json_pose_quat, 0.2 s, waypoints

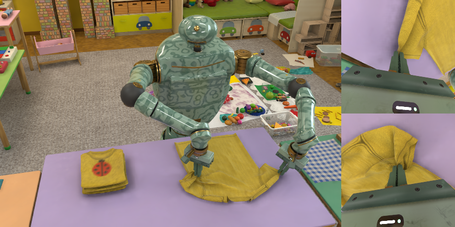R 546 -109 773, -1 0 -100, -68 -73 0, 2. L 614 236 767, -22 -15 -97, -80 -53 26, 3. Base. Camera 1423 -425 1683, -81 19 -55, 23 97 -1
{"right": {"position": [0.546, -0.109, 0.773], "rotation": [0.000, 0.931, -0.366, -0.004], "gripper": 0.002}, "left": {"position": [0.614, 0.236, 0.767], "rotation": [0.116, 0.874, -0.469, -0.061], "gripper": 0.003}, "base": [0.000, 0.000, 0.000]}

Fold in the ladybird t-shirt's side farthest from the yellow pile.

{"right": {"position": [0.546, -0.109, 0.775], "gripper": 0.022}, "left": {"rotation": [0.117, 0.873, -0.469, -0.061], "gripper": 0.000}}
